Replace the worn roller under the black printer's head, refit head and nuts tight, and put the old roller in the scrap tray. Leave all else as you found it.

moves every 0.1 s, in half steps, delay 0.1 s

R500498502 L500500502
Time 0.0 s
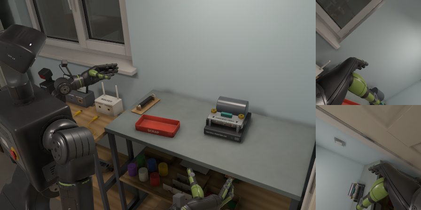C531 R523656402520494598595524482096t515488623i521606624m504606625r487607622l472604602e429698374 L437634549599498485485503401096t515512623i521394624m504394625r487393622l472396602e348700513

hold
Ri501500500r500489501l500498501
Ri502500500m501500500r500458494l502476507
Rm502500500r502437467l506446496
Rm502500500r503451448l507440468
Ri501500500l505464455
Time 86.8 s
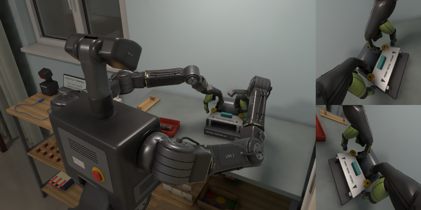C531 R578681515500600500488500599042t515518624i524575625m506575625r490540563l479540558e557658427 L549681533500600500411500455043t514482624i524425626m506425625r490460566l478460559e451635523

Rr500500502 L489498479
R486498487r500500502l501500501 L516498449501502502500l501500500
R471500465 L527498434i500503499
R481500463 L523498461i500507499
R516498483 L518498509e521492489
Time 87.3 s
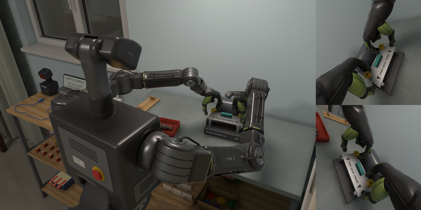C531 R574681511500600500488500599044t515518624i524575625m506578626r490540566l479540559e558662422 L549681526500600500411500455045t514482624i524425625m506420626r490460566l479461559e450636523

R547498503 L496498549i500501500m501506499
R564500510m499493499 L463498555i500499500m501502500
R539500514m499492499 L460500523
R486498521i498495500m500498500 L490498476m500499500
R446496510i499497500 L517496446
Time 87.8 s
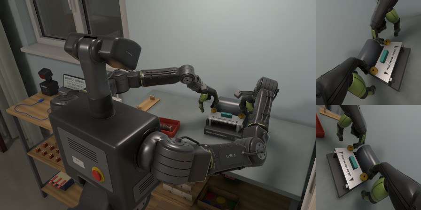C531 R583682514500600500488500599042t515518624i524576625m506574625r490540566l479540559e558657425 L545681535500600500411500455043t514482624i523424625m507425625r490460566l479461559e446636525

R441496477i500499500m500501500 L525498435i501502500
R470498464m500501500 L521498462i501507500
R513498482 L518498509
R548498502 L498498548i500501500m500506499
R566498511m499493499 L465500554i500499500
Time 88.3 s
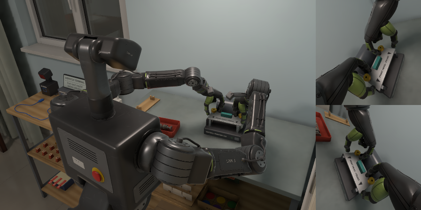C531 R576681511500600500487500599045t515518624i524575626m507582626r490540566l479540559e558662422 L550681530499600500411500455043t514482624i524426625m506424625r490460566l479461559e451636522

R540498513m499492498 L460500523m500501500e463500519
R488498520i498495499m500498499 L490498476m500499501e493498504
R446496510m500501500 L516496444e520498490
R439496478 L524496434m500499500e532502483
R470498464i500501500 L522496464i501507499e530500484
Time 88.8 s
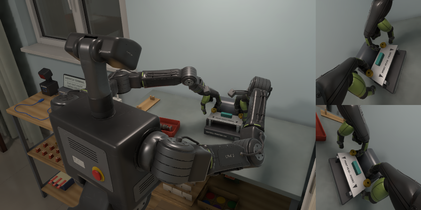C531 R576681514500600500488500599042t515518624i523574625m506575625r490540566l479540559e557658426 L547681530500600501411500455046t514482624i524420626m506422626r490460566l479461559e448636524

R515496481 L519498510m501506499e525498487
R550498501 L496498549i500501500m501507499
R566500511m499493499 L465498554i500499500m500502499
R539500514m499492499 L462500522
R486496521i499495500m500498500 L491498478m500499500
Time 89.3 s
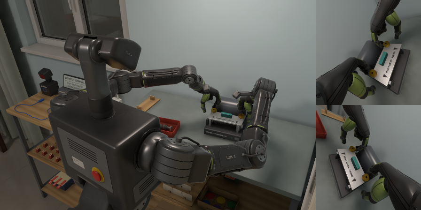C531 R583682513500600500488500599044t515518624i524579625m506575625r490540566l479540559e558658424 L545681535500600500411500455042t514482624i524425625m507426625r490460566l479461559e448636524

R448494509m500501500 L515496445
R441496477 L524498434i500502500
R470498464 L521498462i500506500
R514496484 L519498511
R548498502 L496498549m500506499
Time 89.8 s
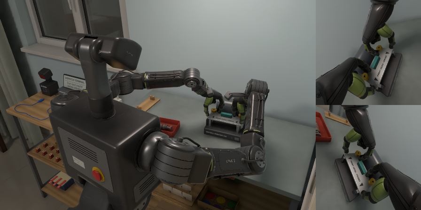C531 R575681511500600500487500599045t515518624i524575625m507581626r490540566l479540559e558662422 L550681528500600500411500455043t514482624i524425625m507423625r490460566l479461559e451636522

R565498509m499493499 L464500552m500502500e466498517
R539498514m499492499 L460500523e463500519
R486496521m500498500 L491498478i500499500m500499500e493496504
R448496509m500501500 L517498446500500500500e521500489
R441496477 L524496434
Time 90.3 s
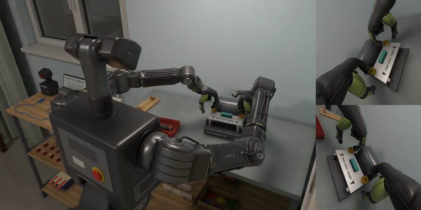C531 R578681515500600500488500599042t515518624i524575625m506574625r490540566l479540559e557658426 L547682531500600500411500455045t514482624i523419626m507425625r490460566l479461559e448635524

R471498465 L521496462i501506500
R514496484 L519498510
R548498502 L498498548i500501500m500506499
R565498509m499494499 L464498552
R539498514m499493499 L460498523m500501500
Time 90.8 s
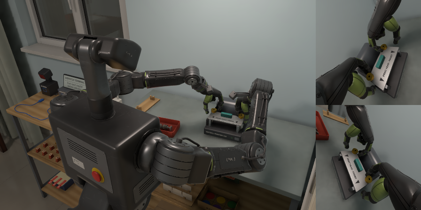C531 R580682512500600500487500599046t515518624i525579626m507578626r490540566l479540559e558660423 L548681533500600500411500455042t514482624i524425626m506425625r490460566l479461559e451636522

R486496521m500498500 L491498478m500499501
R448496509 L517498446
R441496477m500501500e500532473 L524498434
R470498464 L521498462m500500499
R514498484 L519498510i500503500
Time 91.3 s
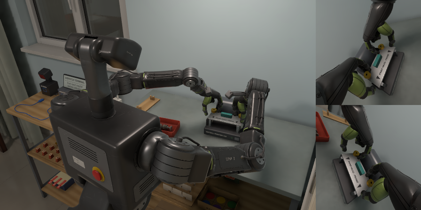C531 R574682512500600500488500599043t515518624i524575625m506576625r490540566l479540559e557661423 L548682527500600500411500455046t514482624i524424626m506419627r490460566l479461559e449636523

R534498500 L512498541i500501500m500506499e516494492
R526498502m499494499 L504498529m500502500e507492496
Rm499492499 Li500499500
Rm500492499
Lm500499500
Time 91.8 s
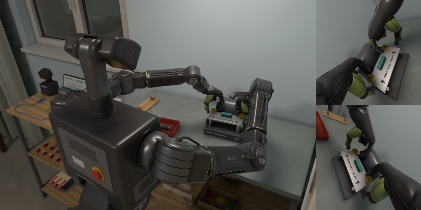C531 R578682512500600500488500599045t515518624i524576625m506579626r490540566l479540559e558660423 L551682532500600500411500455042t514482624i524425626m506425625r490460566l479461559e452635522

Rm500492498
Rm499491498
Ri499498500 L501498497
Ri499497500m499490498
Rm500490497
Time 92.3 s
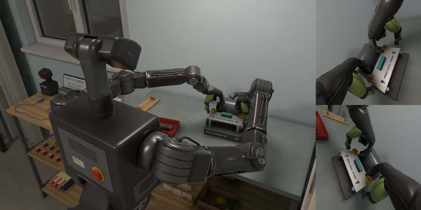C531 R578682512500600500488500599044t515518624i524577626m506578626r490540566l479540559e558660423 L551682532500600500411500455043t514482624i524424626m506424625r490460566l479461559e452635522

hold
Rm500490497
R507498496i499497499m500490497 L493496499
R529498499i499496499m500489497 L471496513
R545498504 L453498522
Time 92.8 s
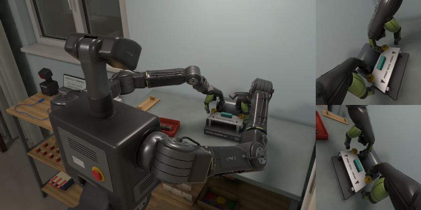C531 R579682512500600500488500599043t515518624i524577625m506575625r490540566l479540559e558659423 L550681532500600500411500455043t514482624i524424626m506424625r490460566l479461559e452635522

R512496514 L471500497
R463496519i499493500m500505502 L504500460
R439496495i500498500m500508502 L522498439i500501500
R451498467i501501500 L524498442
R492498472i501503500m500504501 L519498485i500505500m501503500
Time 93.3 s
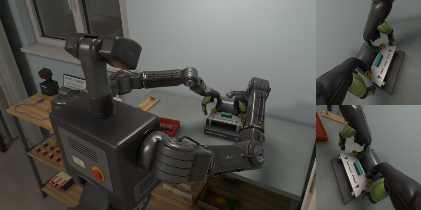C531 R574682512500600500488500599041t515518624i523572625m506576625r490540566l479540559e558661422 L549681527500600500411500455046t514482624i524424626m506419626r490460566l479461559e450636523

R535496493 L511498535i500501500m501507499
R560498507 L481498555e487494509
R557500511m499492499 L457500543m500501500
R514498518 L473498500m500499500
R463496519i499495500m500499500 L506498459
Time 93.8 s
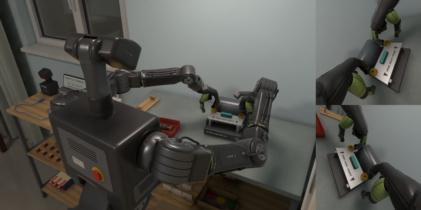C531 R583682514500600500488500599042t515518624i524576625m506574625r490540566l479540559e558656425 L545682535500600500411500455042t514482624i523425626m507425625r490460566l479461559e446636525

R441496494i500499500 L523496439
R449496466 L525498440
R492496471m500501500 L521498485i501505499
R535496493 L510498533i500501499m500506499
R560498507m500496499 L479498556
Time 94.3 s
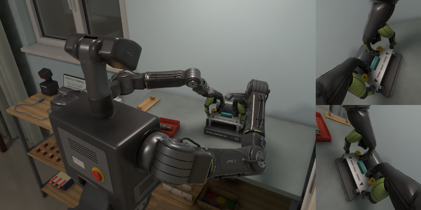C531 R576682511500600500487500599045t515518624i524575625m507582626r490540566l479540559e558661422 L550681529500600500411500455042t514482624i524426625m506424625r490460566l479461559e452636522

R560500512m499492498 L457500543i500499500m500501500
R515500517 L473500500e475498513
R460496518i498495500m500499500 L506496459m500499500
R438496494i499499500 L523494439
R450496468m500501500 L523496441
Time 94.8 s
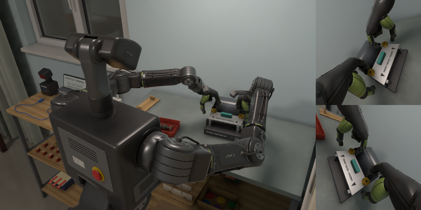C531 R576682514500600500488500599042t515518624i523574625m506575625r490540566l479540559e557659425 L547682529500600500411500455046t514482624i524421625m506422626r490460566l479461559e449636524

R494498471m500501500 L519498485i500505500
R535496493i501501500 L511498535i500501500m501506499
R560498507m499496500 L481498555m500504499
R560500512m498492499 L457500543m500501500
R514500518 L473500500
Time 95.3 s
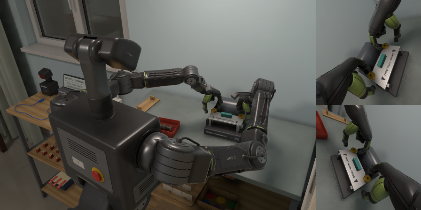C531 R583682513500600500488500599044t515518624i525579626m506575625r490540566l479540559e559657425 L546682535500600500411500455042t514482624i524425625m506425625r490460566l479461559e447636524

R460496518i499496500m500499500 L506498459
R440496493m501501500 L523496439e527496486
R450496465 L523496441e530496484
R492498471m500501500 L519496485i500505500e525496487
R533498494 L510498533i500501500m501506499e514496493
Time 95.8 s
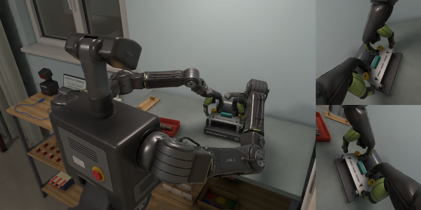C531 R574682511500600500488500599043t515518624i524575626m507577626r490540566l479540559e558662422 L549682526500600500411500455045t514482624i524424625m506421626r490460566l479461559e450636523

R558498508m499496499 L481498555
R560500512m498492499 L457500543m500501500
R515498517 L473500500m500499500
R463496519m500499500 L506498459
R441496494m501501500 L522496437
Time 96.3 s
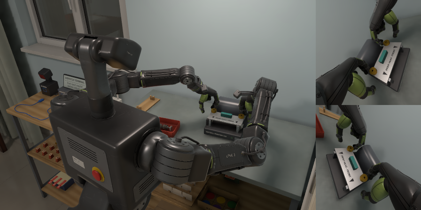C531 R580682515500600500488500599042t515518624i524575626m506574625r490540566l479540559e558658426 L546682532500600500411500455045t514482624i523421625m507425625r490460566l479461559e447636524

R449498466 L523496441
R492498471m500501500 L519498485i500505500m500503500
R535496493 L511498535i500501500m500507499
R560498507m499496499 L481500555
R560500512m499492499 L457500543m500501500
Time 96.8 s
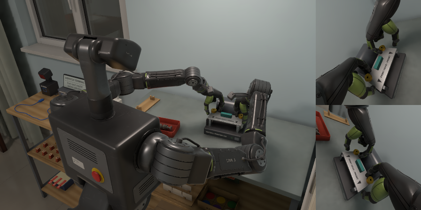C531 R578682511500600500487500599046t515518624i524576626m507581626r490540566l479540559e558661422 L550682531500600500411500455042t514482624i524425625m506425625r490460566l479461559e451636522

R515498517 L473498500m500499500e475498513
R462496517m500499500 L506496459e507494496
R440496493m500501500 L523496439
R450496468 L525498440
R493498472 L521496485i500505500
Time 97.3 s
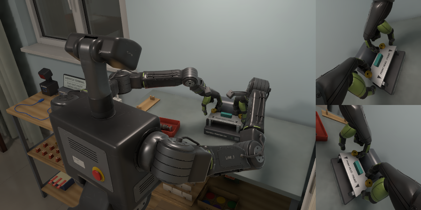C531 R574682512500600500488500599043t515518624i524575626m506576625r490540566l479540559e557662422 L549682527500600500411500455046t514482624i524424625m506420626r490460566l479461559e450636523

R535498493 L510498533i500501500m501506499
R560500507 L479498556
R563500508m498493499 L454500546m500501500
R542498503 L463498524
R517496498m500499500 L484496504m500499500
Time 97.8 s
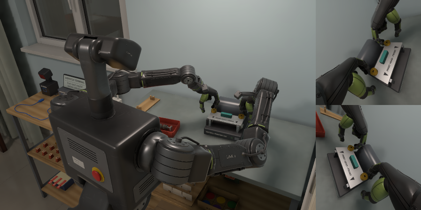C531 R585682513500600500488500599042t515518624i524576626m506575625r490540566l479540559e559656425 L544682536500600500411500455042t514482624i524425625m506425625r490460566l479461559e445637525

hold
Rm500501500
Rm500501500
hold
R496498502 L498500501
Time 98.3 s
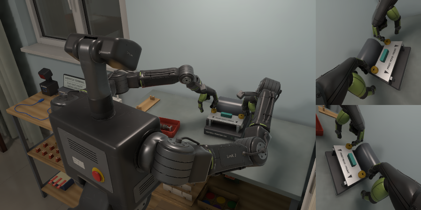C531 R586682512500600500488500599042t515518624i524575626m506576625r490540566l479540559e559656425 L544682536500600500411500455043t514482624i524425625m507424625r490460566l479461559e445637525

L496500502
hold
hold
hold
R468498512 L510496475
R441498521 L520498451
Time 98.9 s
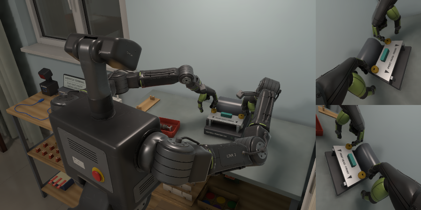C531 R586682513500600500488500599042t515518624i524575626m506576625r490540566l479540559e559656425 L544682536500600500411500455043t514482624i524425625m507424625r490460566l479461559e445637525

R433498496 L525498440e528494485
R449496466 L524498442
R492496468 L518496486i500505500m500502500
R534496492 L510498533i500501500m500506499
R558498508 L479498556
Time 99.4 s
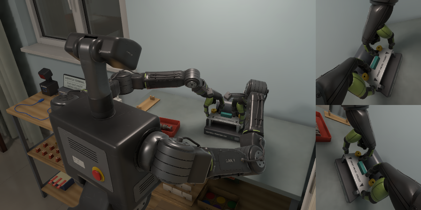C531 R575682511500600500488500599045t515518624i524575626m507580626r490540566l479540559e558661423 L550682528500600500411500455043t514482624i524425625m506423625r490460566l479461559e451636522

R558500513m499494499 L455500543m500501500
R514498518m500496499 L471500501
R460496518m500499500 L506498459m500499500
R438496494 L523496439
R450498465e504532464 L525496440
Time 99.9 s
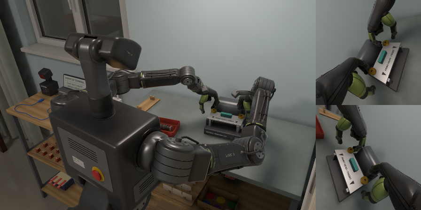C531 R579682515500600500488500599042t515518624i524575626m506575625r490540566l479540559e557658426 L546682533500600500411500454044t514482624i523421626m506425625r490460566l479461559e447637524

R493498470 L520498485i500505500
R535498493 L511498535m501506500
R560498507 L480500557m501504500e487496509
R558500513m499494499 L457500543i500499500m500501500e462496522
R514498518 L470498499i500499500
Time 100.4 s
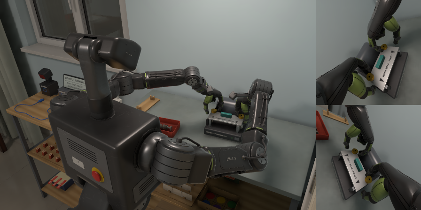C531 R580682512500600500487500599045t515518624i525578626m507578626r490540566l479540559e559658423 L548682533499600500411500455042t514482624i524425626m507425626r490460566l479461559e450636523

R461496520 L505496457
R440496493 L523496439
R450498465m500501500 L526496442i501505500
R493498470 L520498485i501506499
R533496494 L510498533i500502500m501506499
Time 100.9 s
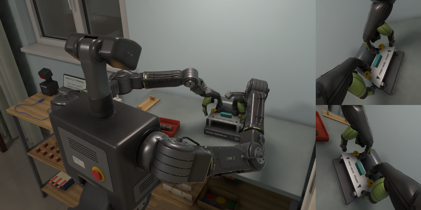C531 R574682511500600500488500599043t515518624i524575626m506576626r490540566l479540559e558662422 L549682526500600500411500455045t514482624i524424626m506420626r490460566l479461559e451636522

R558498508m499497499 L481498555m501504499
R558500513m499493499 L457500543i500499500m500501500
R514498518 L473500500
R461496520m500499500 L506496459m500499500
R440496493m500501500 L523496439e527496486
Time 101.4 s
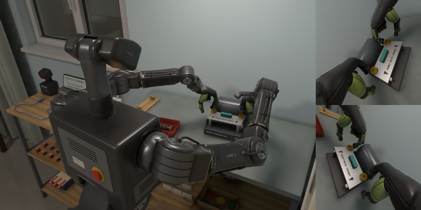C531 R583682514500600500488500599042t515518624i524575626m506574625r490540566l479540559e558656426 L545683535500600500411500455042t514482624i524425625m506425625r490460566l479461559e446637525

R450498465 L523496441e528496485
R493498470 L520496485i500505500e525496487
R533498494 L512498532m500506499e516496492
R558498508 L482498557i499500500m500505500
R558498513m499494499 L457500543i500499500m500501500
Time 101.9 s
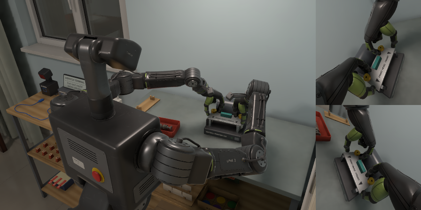C531 R576682511500600500488500599045t515518624i524575626m507581626r490540566l479540559e558661422 L550682530500600500411500455043t514482624i524425626m507424625r490460566l479461559e451636522

R514498518 L471498501
R462496517m500499500 L504498460m500499500
R440496493 L523498439
R450496468m500501500 L525498440i501504500
R492498471 L521498485i500506499
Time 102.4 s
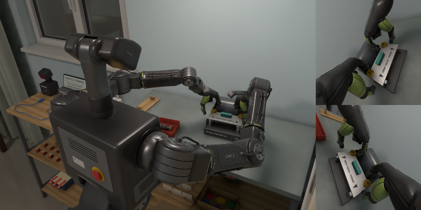C531 R576682515500600500488500599042t515518624i524575626m506575625r490540566l479540559e557659425 L547682530500600500411500454046t514482624i524420626m506423626r490460566l479461559e448636524

R535498493 L511498530m501507499
R560500507 L479498556i500500499
R558500513m499493499 L457500543i500499501m500501500
R514498518 L473500500i500499501m500499500
R461496520m500499500 L506496459m500499500e509496495
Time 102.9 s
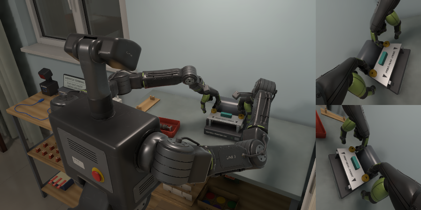C531 R584683513500600500488500599043t515518624i524576626m506575625r490540566l479540559e558656426 L545683536500600500411500455042t514482624i524425626m506425625r490460566l479461559e446637525

R438496494 L523496439e531494486
R450496465m500501500 L524496442e530496484
R493498470 L520498483i501506499
R535498493 L515498524i500502499m501507498
R558500508 L508498537m500504499
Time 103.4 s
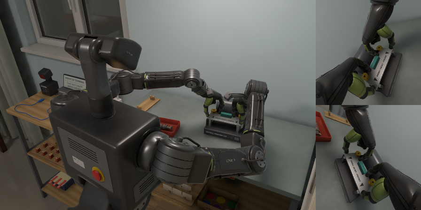C531 R575682511500600500488500599045t515518624i524575626m507580626r490540566l479540559e558661422 L550682528500600500411500455043t514482624i524426625m506423626r490460566l479461559e452636522

R558500513m499493499 Li500499500m500501500
R513498516
R463496519m500499500 Lm500499500
R457494513m500501500
hold
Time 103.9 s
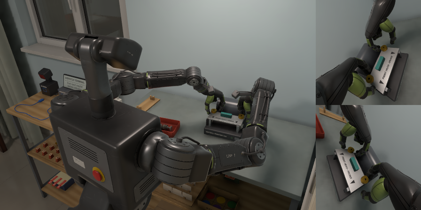C531 R579682515500600500488500599042t515518624i524575626m506574625r490540566l479540559e557658426 L551682531500600500411500455042t514482624i524425625m506425625r490460566l479461559e452636522

R496498500 L496498500
hold
hold
L497498499
hold
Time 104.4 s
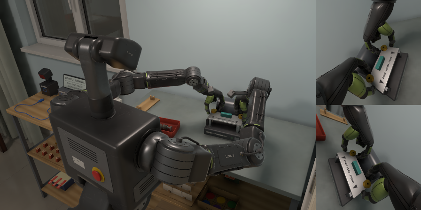C531 R578682516500600500488500599042t515518624i524575626m506575625r490540566l479540559e557658426 L551682531500600500411500455042t514482624i524425625m506425625r490460566l479461559e452636522

R498496496
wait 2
R497498499
hold
Rt500511500i500487500m500489500 Lt501489500i500511500m500511500
R497496499
Rt500511500i500487499m500488500 Lt500489500i500512500m500512500
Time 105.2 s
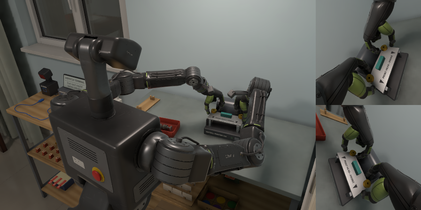C531 R578682516500600500488500599037t515520624i524572626m506573625r490540566l479540559e557658426 L551682531500600500411500455037t515480624i524428625m506427625r490460566l479461559e452636522

Rt500509500m500495500 Lt500491500i500505500m500505500
Rt500499500i500499500m500499500 Lt500501500i499500500m500502500
Rt501511496i498494498m500495497r500500499l500500499 Lt501490497i498506498m500505498r500500499l500500499
Rt503525490i497487495m499488494r500500497l500500497 Lt502477491i498513495m499512494r500500497l500500497
Rt504534485i497482493m499484492 Lt504467486i498518493m499517492
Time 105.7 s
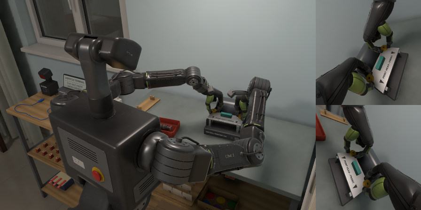C531 R578682516500600500488500599017t515530624i524561625m506563625r490540565l479540558e557658426 L551682531500600500411500455018t515470624i523437625m506437625r490460564l479461558e452636522

Rr500500497l501500497 Lm499516492r500500497l501500497
R500498500i497482493m499483493r500500497 Lt504467485i497519493m499517492r500500497
Rr500500497l500500498 L499498498l501499498
Rt503533485r500500497l500500498 Lr500500497l500500498
hold
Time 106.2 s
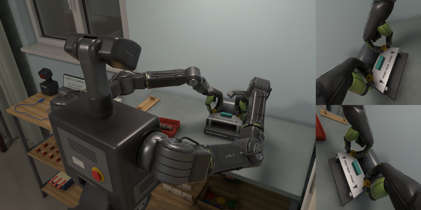C531 R578682516500600500488500599015t516531624i524559625m505562625r490540559l479540554e557658426 L551682531500600500411500455016t515469624i525438625m505438625r490460560l479460554e452636522

Rr500501497l500501498 Lr500499497l500500498
hold
hold
R500498500500516500500r499501499l500501499 L497498499500516500500r500499499l500499499
R500498500500544500500 L497498499500544500500
R500498500502564499500 L497498499500562500500
